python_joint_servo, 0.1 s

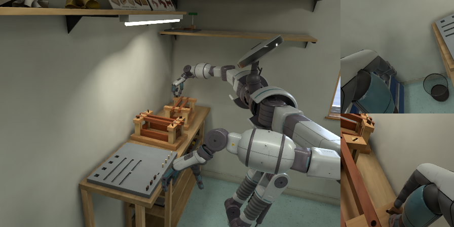R joints 112 93 -106 50 136 -70 -76, 443 -949 196, 4 4 -100, 92 38 6, 6, tips 22 39 153, 24 77 155, 9 54 89. L joints 106 105 -88 131 73 -59 32, 479 496 266, 0 0 -100, -100 0 0, 119, tips 22 14 152, 30 -130 154, 6 -130 154. Torso joints 525. Base. Camera 563 1358 920, -2 -93 -37, -100 2 2
right.servo_j([1.951, 1.630, -1.844, 0.865, 2.374, -1.222, -1.327])
right.gripper.move(0.006)
right.move_thumb(0.022, 0.039, 0.153)
right.move_index(0.024, 0.077, 0.155)
right.move_middle(0.009, 0.054, 0.089)
left.servo_j([1.842, 1.826, -1.530, 2.291, 1.270, -1.022, 0.554])
left.gripper.move(0.119)
left.move_thumb(0.022, 0.014, 0.152)
left.move_index(0.030, -0.130, 0.154)
left.move_middle(0.006, -0.130, 0.154)
torso.move(0.525)
base.move(0.000, 0.000, 0.000)

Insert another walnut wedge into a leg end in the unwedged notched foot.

right.servo_j([1.973, 1.677, -1.764, 0.973, 2.265, -1.221, -1.211])
right.gripper.move(0.008)
right.move_thumb(0.021, 0.038, 0.153)
right.move_index(0.024, 0.078, 0.155)
right.move_middle(0.009, 0.054, 0.090)
left.servo_j([1.842, 1.828, -1.531, 2.291, 1.271, -1.020, 0.551])
